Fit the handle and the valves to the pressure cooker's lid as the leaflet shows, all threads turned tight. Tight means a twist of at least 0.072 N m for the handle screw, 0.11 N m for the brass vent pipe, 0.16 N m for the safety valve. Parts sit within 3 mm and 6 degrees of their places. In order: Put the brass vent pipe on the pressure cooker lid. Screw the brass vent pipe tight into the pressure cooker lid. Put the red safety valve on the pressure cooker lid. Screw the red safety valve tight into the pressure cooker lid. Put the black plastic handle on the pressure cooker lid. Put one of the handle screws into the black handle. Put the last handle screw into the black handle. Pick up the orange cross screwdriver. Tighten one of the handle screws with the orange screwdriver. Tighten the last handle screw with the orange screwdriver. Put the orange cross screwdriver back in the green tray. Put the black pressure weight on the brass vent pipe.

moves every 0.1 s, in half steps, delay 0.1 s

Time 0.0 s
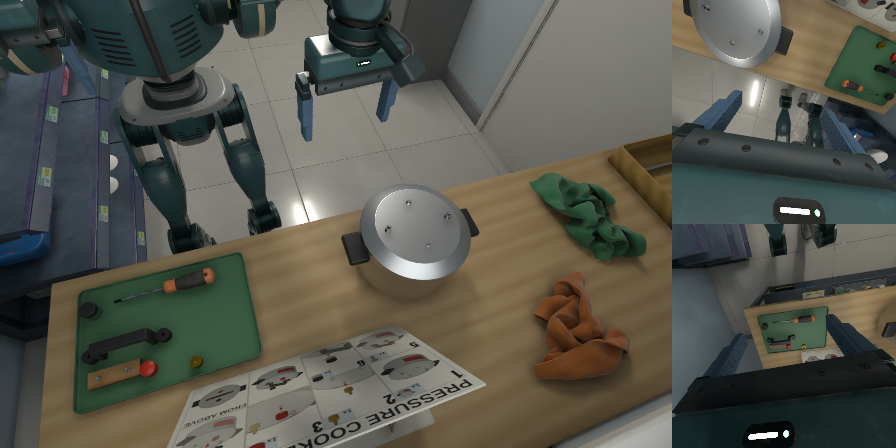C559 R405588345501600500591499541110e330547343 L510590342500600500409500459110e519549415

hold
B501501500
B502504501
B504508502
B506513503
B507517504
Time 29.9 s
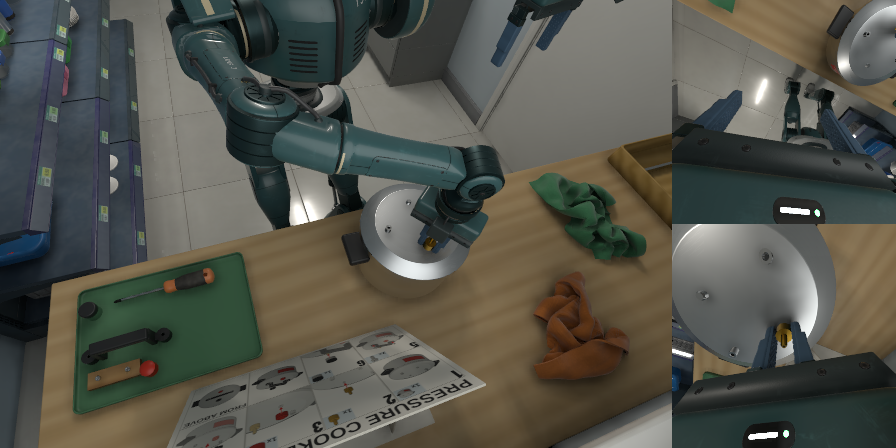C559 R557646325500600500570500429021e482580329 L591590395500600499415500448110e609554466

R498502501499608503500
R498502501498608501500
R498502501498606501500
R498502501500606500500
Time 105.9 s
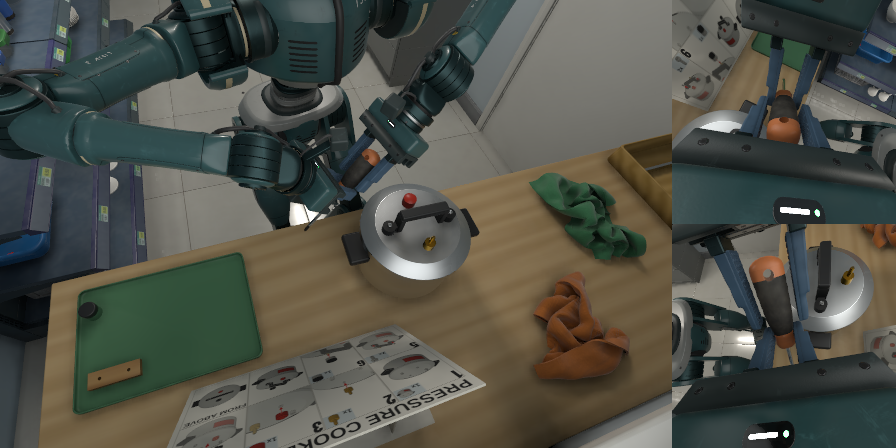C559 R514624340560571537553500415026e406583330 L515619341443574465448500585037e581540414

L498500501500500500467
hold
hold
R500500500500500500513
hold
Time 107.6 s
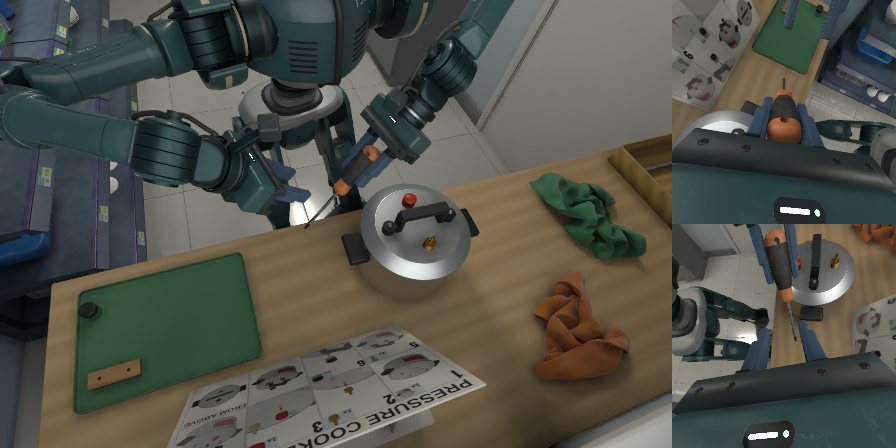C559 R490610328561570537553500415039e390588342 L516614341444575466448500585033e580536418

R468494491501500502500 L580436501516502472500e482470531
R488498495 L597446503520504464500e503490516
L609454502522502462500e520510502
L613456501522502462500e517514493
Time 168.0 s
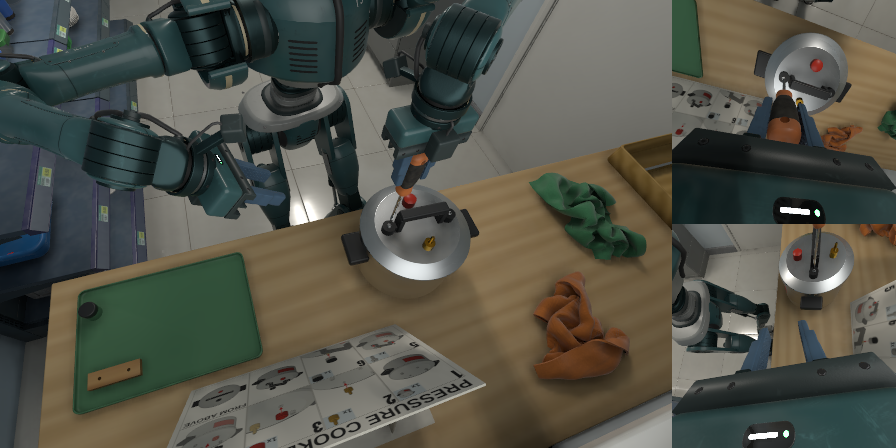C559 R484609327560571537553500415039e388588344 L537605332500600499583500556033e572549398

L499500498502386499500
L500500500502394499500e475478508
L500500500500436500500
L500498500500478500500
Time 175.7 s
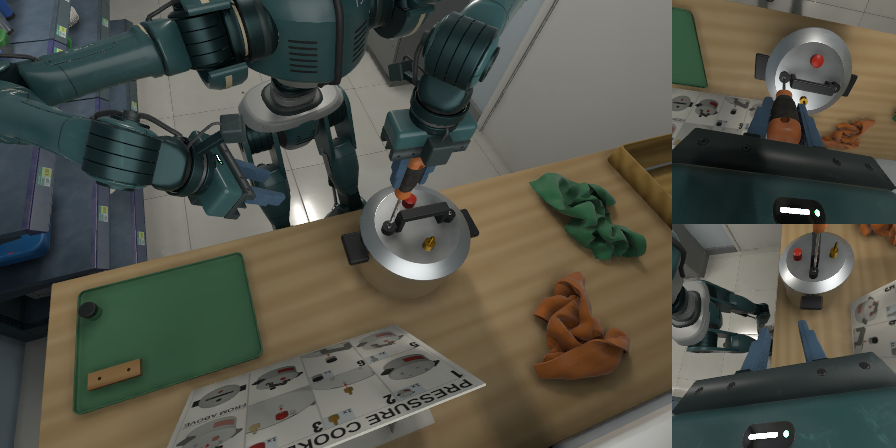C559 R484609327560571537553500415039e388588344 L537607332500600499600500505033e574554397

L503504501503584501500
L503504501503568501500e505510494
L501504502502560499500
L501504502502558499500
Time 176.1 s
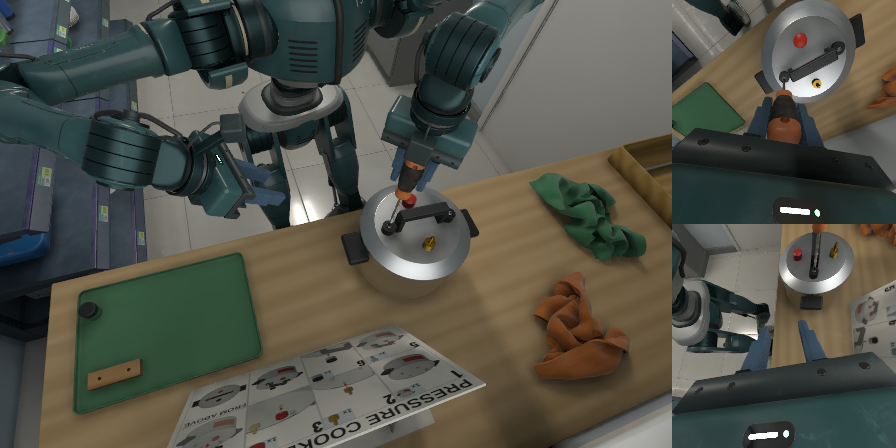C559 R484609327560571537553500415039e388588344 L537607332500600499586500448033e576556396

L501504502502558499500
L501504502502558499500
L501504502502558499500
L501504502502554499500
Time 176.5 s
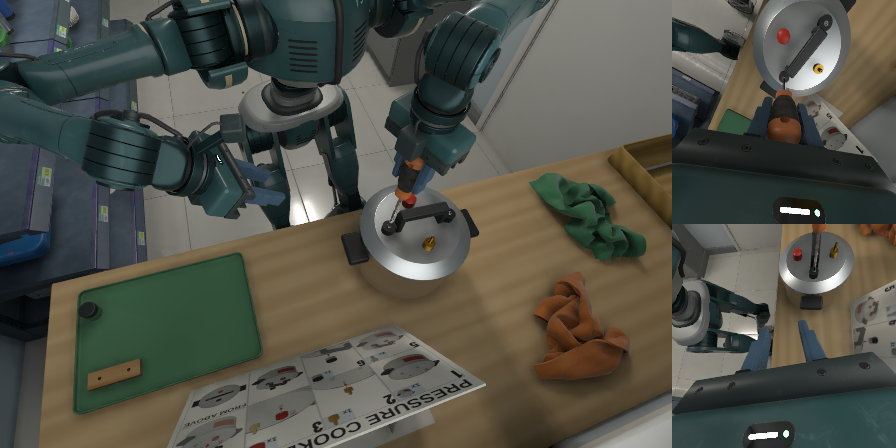C559 R484609327560571537553500415039e388588344 L537607332500600499557500418033e577559395

L501504502502536499500
hold
hold
L501480502
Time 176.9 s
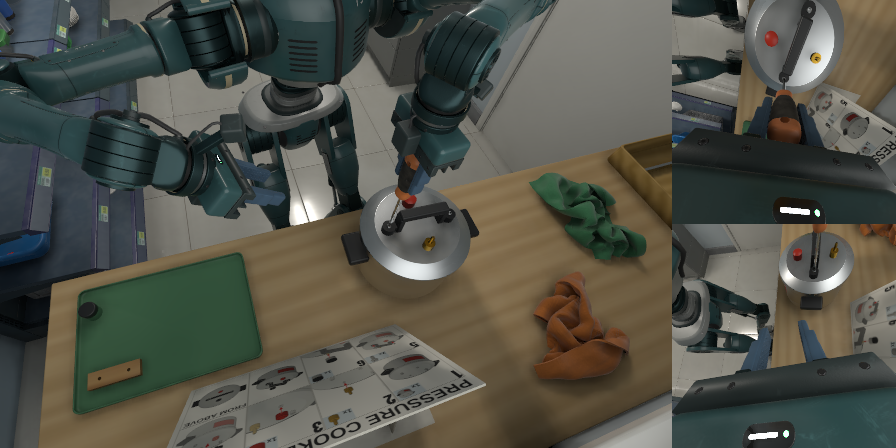C559 R484609327560571537553500415039e388588344 L537607332500600499540500408033e577560395

L501462502500500500500
L495458504497478505500
L487482506497452509500
L485500505495438512500e514488517
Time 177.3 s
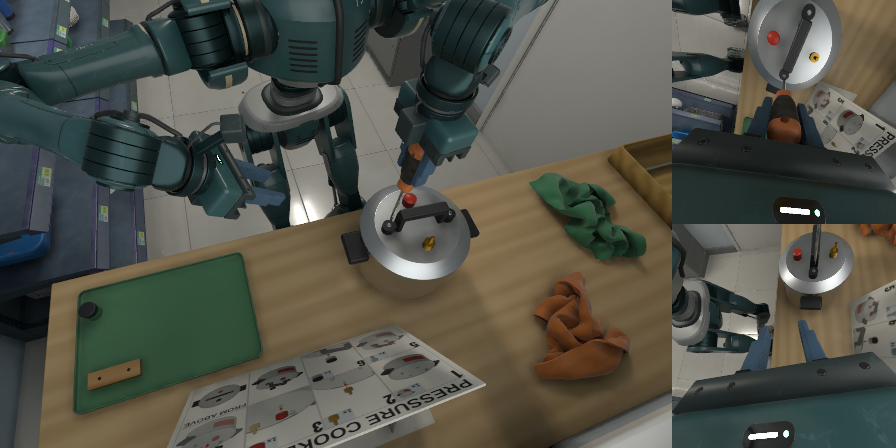C559 R484609327560571537553500415039e388588344 L536601332497600499550500414033e577557396

L485510505496432516500e516488518
L483512507499430517500
L483510507501428518500
L483510507504428520500
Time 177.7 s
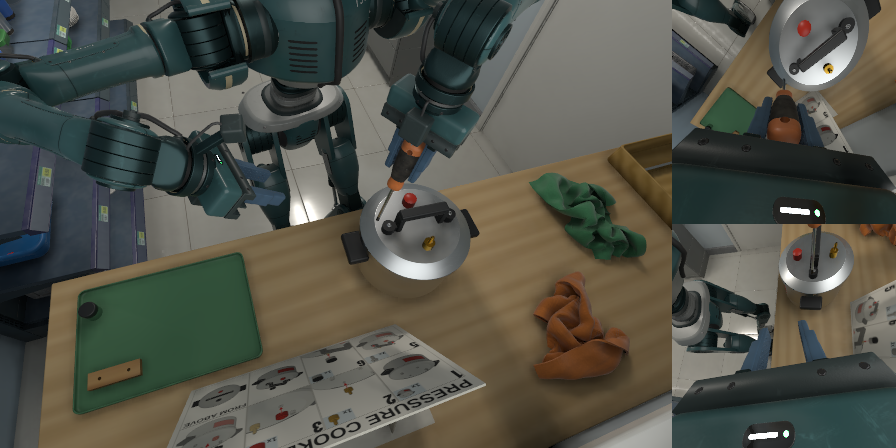C559 R484609327560571537553500415039e388588344 L532603334488599492586507450033e581555400

L485512507504428520500
L483512507505430522500
L483512507507432523500
L485510507511432524500
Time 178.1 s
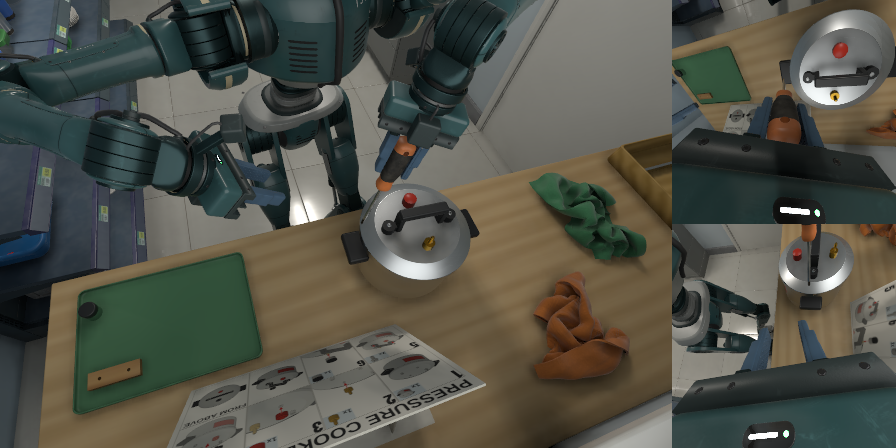C559 R484609327560571537553500415039e388588344 L529606335477596486597524502033e585554404

L485510505511432524500
L485512505514432525500e508486519
L483510507515432527500
L483510507516434526500
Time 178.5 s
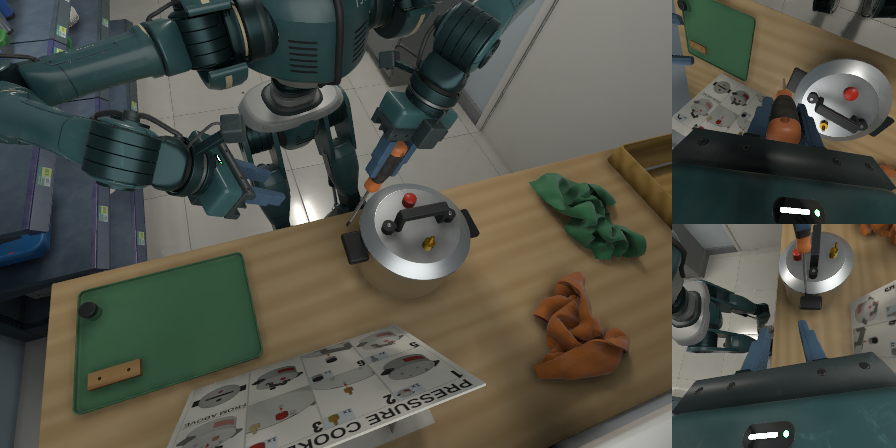C559 R484609327560571537553500415039e388588344 L525609336467592480576538552033e587551408

L483510507519436528500
L485510507520436530500
L485510507522436531500
L485510507523438533500
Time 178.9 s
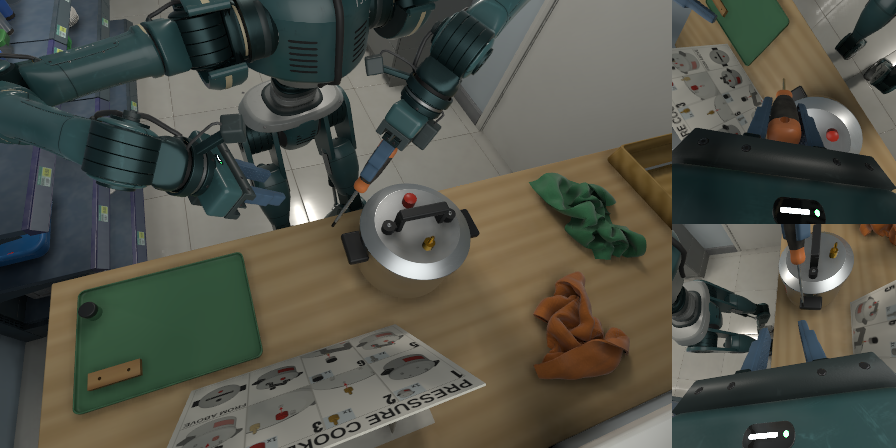C559 R484609327560571537553500415039e388588344 L521611338458587475532541585033e589549411

L485510507525440532500
L484510509527442534500
R503500501500500500503 L483510507528442535500
R521504508 L485510507530444535500
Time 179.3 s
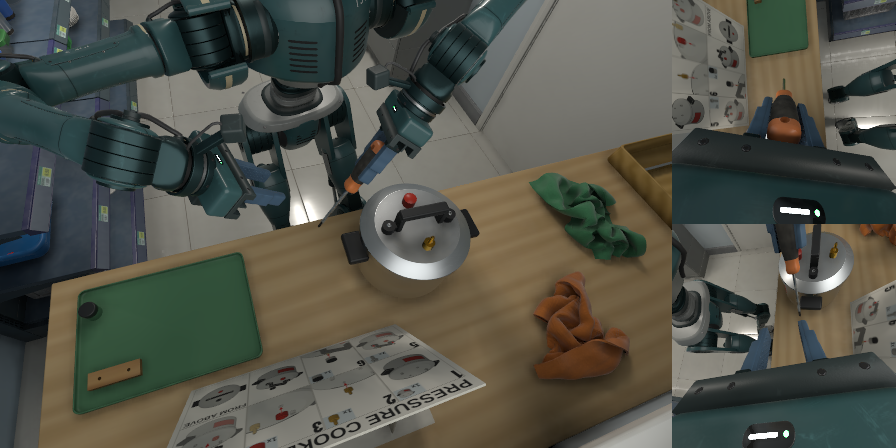C559 R484609327560571537553500415039e388588344 L518613340449580469481524595033e589547414

R542508514 L487512506529448533500
R555510516e528484475 L493522504520466523500
R560510519e532478474 L495528504507484510500
R561514521 L498518501
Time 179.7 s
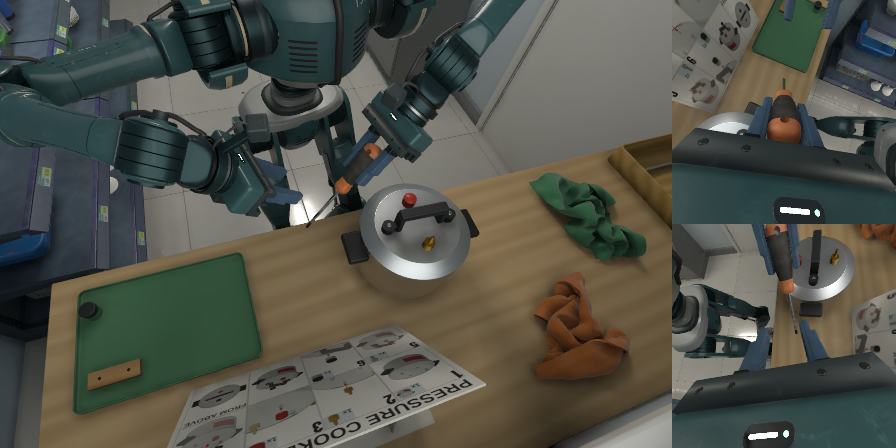C559 R494611330560571538553500415042e394585339 L516617341443575466449501586033e589547414

R559518522 L500506500500500500500
R551522522 L500500500
R544526520
R538532520
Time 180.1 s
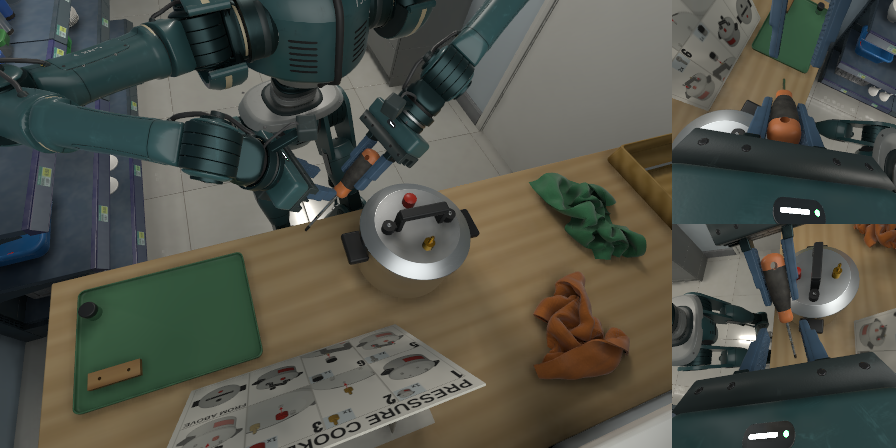C559 R506615335560571538553500415042e401583333 L515619341443575465448500585033e589547413

R533536519
R528534516
R524528516499500498460
R514516510500500500460
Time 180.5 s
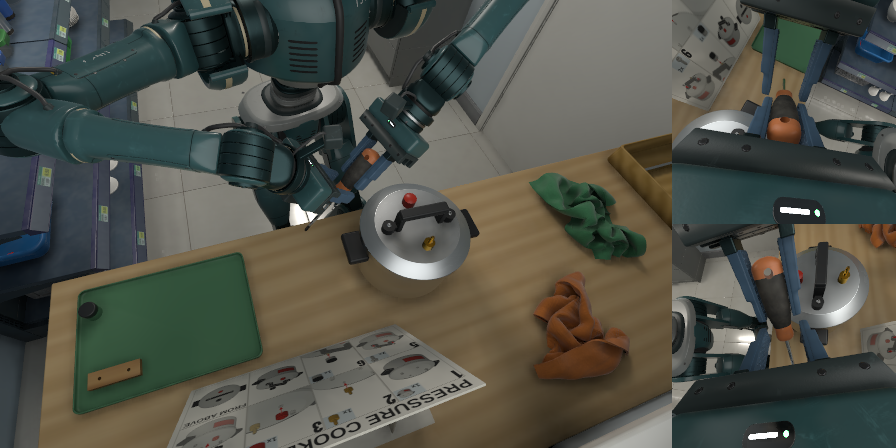C559 R513623339560571537553500415041e406584330 L515619341443575465448500585033e589547413

R503504503500500500464
R499500498
L500500500501500502500
hold
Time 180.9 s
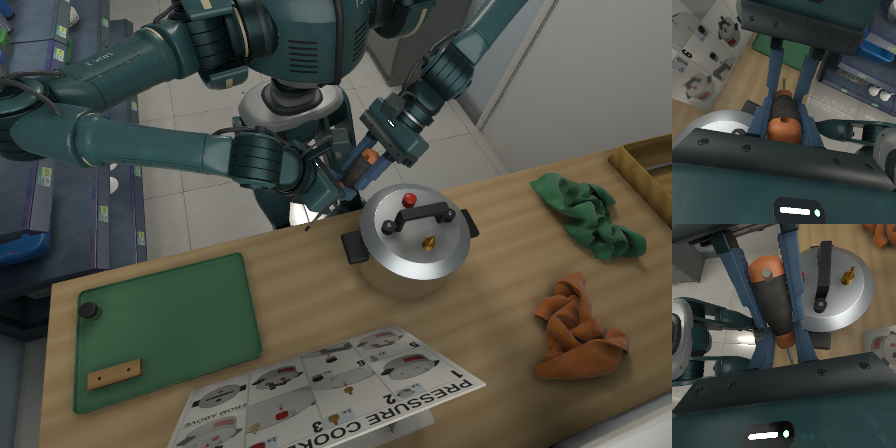C559 R515624340560571538553500415026e406584330 L515619341444575465448501585033e589547413

L501498502
hold
hold
L500500500501500502515
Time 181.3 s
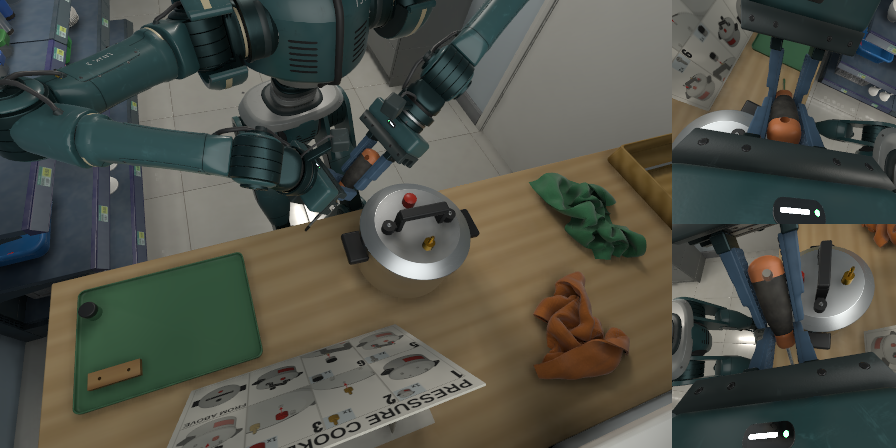C559 R515624340560571538553501415026e407584330 L515619341443575465448501585033e589547413

hold
hold
hold
L503496501
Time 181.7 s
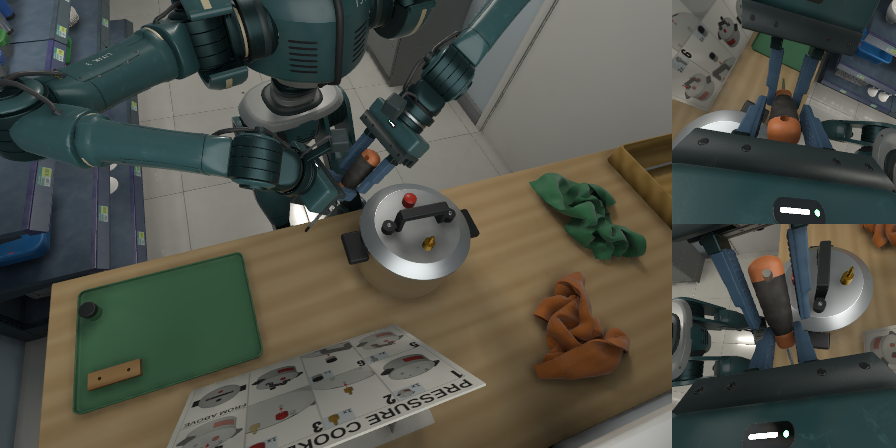C559 R515624339560571537553500415026e406584330 L515619341443574465448500585048e589547413

L513482509
L527464519
L544448528
R496502499 L555438537
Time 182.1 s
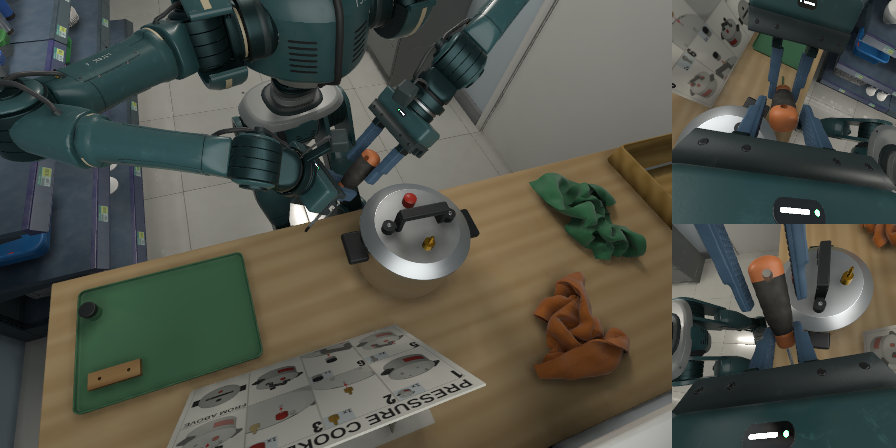C559 R514624339560571537553500415026e406584330 L521612344443574465448500585048e593546421

R474516491498502507500 L562442546
R447532483494504514500 L567450553
R423546475491504519500 L569462560
R407556470490504522500e450510536 L571474566
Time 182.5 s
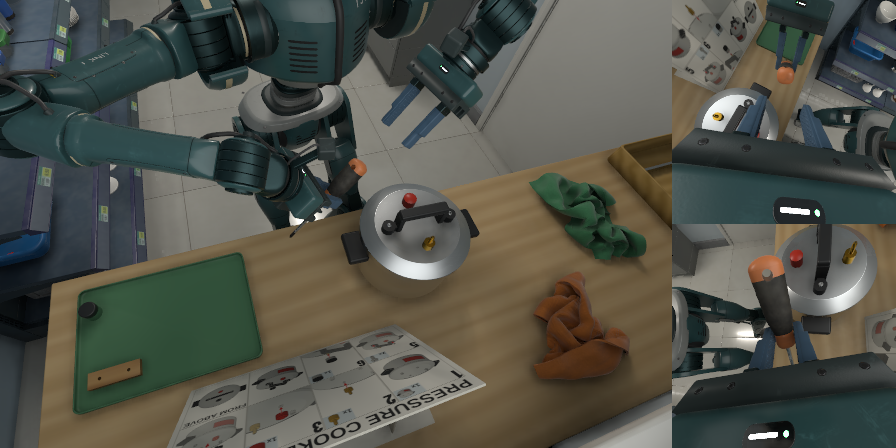C559 R504631336554577533551501414026e400586334 L536600356443574465448500585048e603546440

R401560470491506524500 L571480568
R400558468491506526500 L569482569
R400560466489506526500 L569484569e534550584
R400560466489506526500 L571484568e531562580
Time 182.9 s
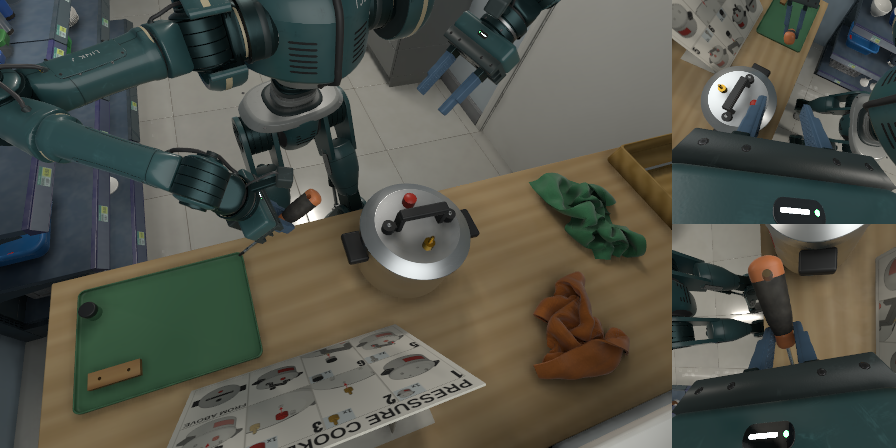C559 R481644328540588525546504411026e389590343 L551596371443574465448500585048e610555460

R400560468489506524500 L571484568e525570574
R398560467487506525500 L568484565
R398558467487506525500 L556488554
R398558467489508524500 L541492540
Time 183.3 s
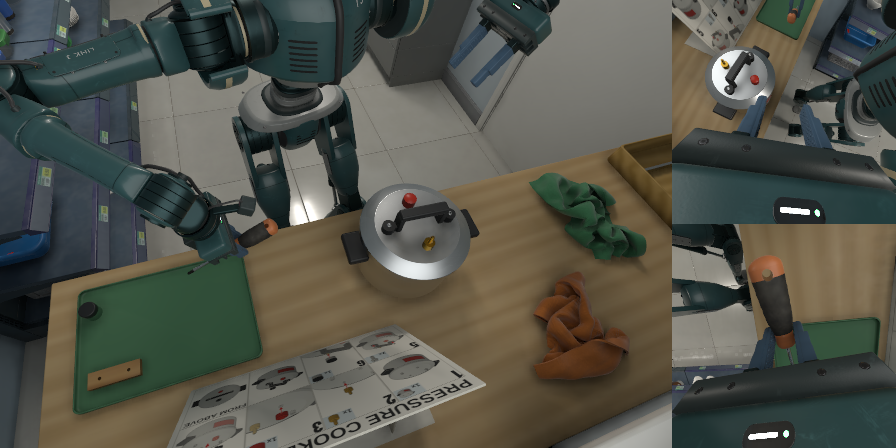C559 R459657321524596515541504409026e381595352 L566593385443574465448500585048e614569476

R397558465489508524500 L523496520
R400556466487506525500
R404554467486506523500
R411550471488506521500
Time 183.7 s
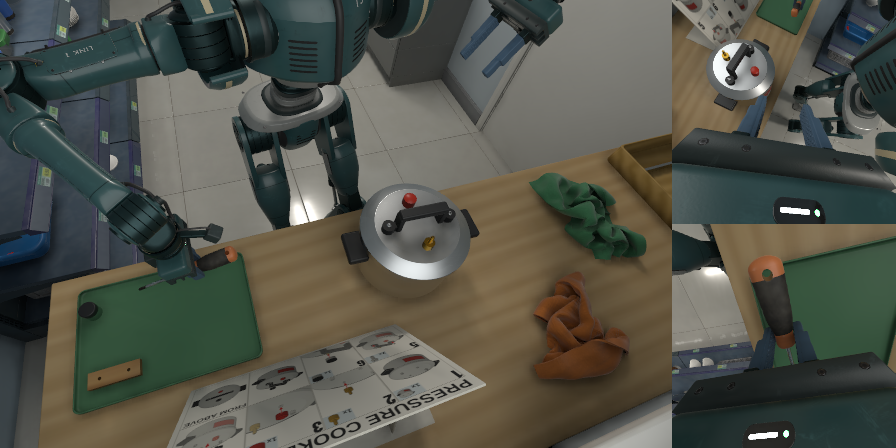C559 R437670314507600505536502407026e377597359 L568592388443574465448500585048e614572478

R437546480491504513500
R465542488494502508500
R486536494
R496530499
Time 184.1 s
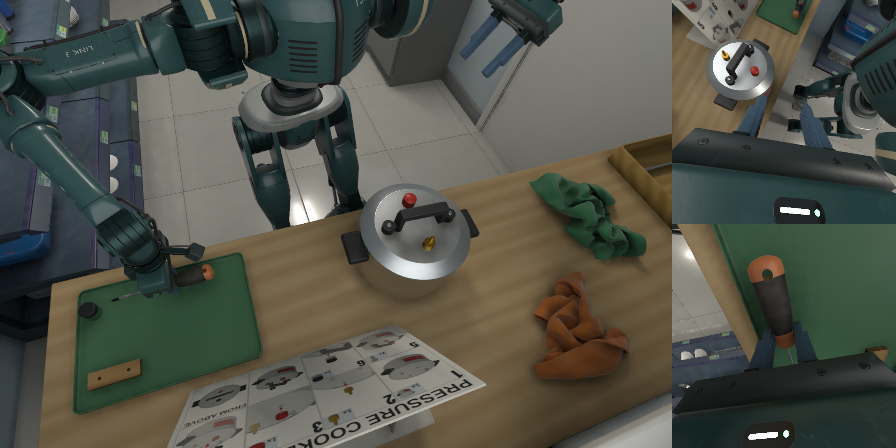C559 R427680310500600500534500406026e377597360 L568592388443574465448500585048e614571478

R500518500
R500506500
hold
hold
hold
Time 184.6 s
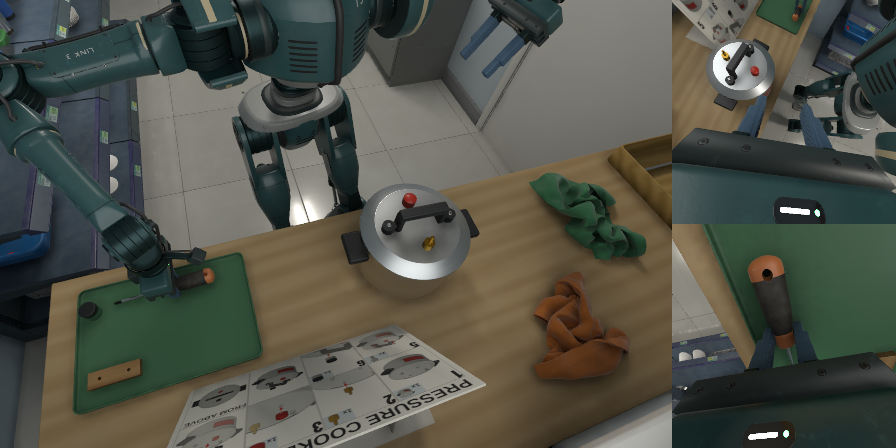C559 R427682310500600500534500406026e377597359 L568592388443574465448500585048e614571478

hold
R502498499
hold
hold
hold
R500498500500500500510
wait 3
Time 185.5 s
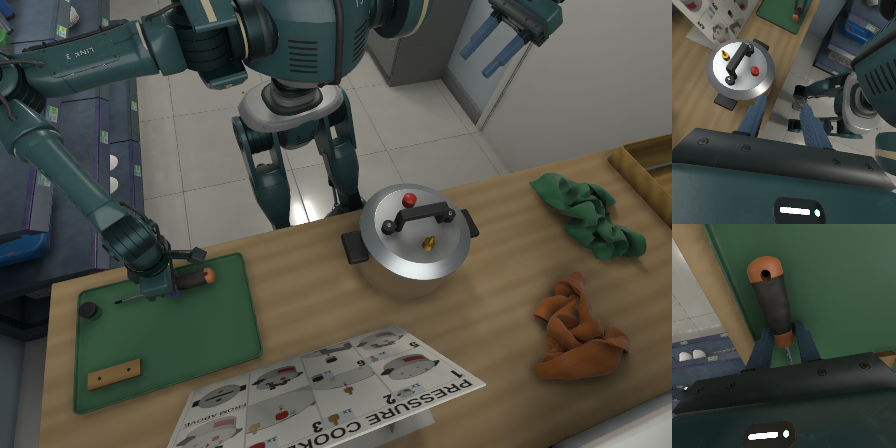C559 R427682310500600500534500406036e377597359 L568592388443574465448500585048e614571478

R497488499
R497462499
R483444493500500500506e488510529
R452438481e484516536
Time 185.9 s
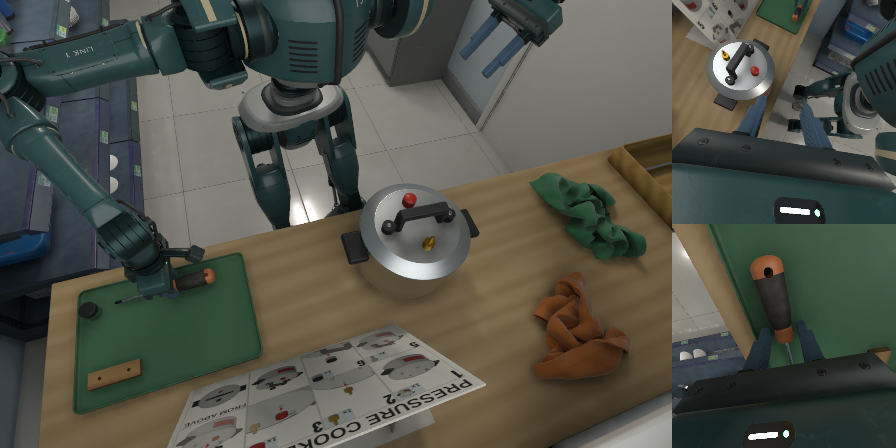C559 R426676310500600500534500406038e375598362 L568592388443574465448500585048e614571478

R425450469
R404476461
R397494457
R397500458e498504507
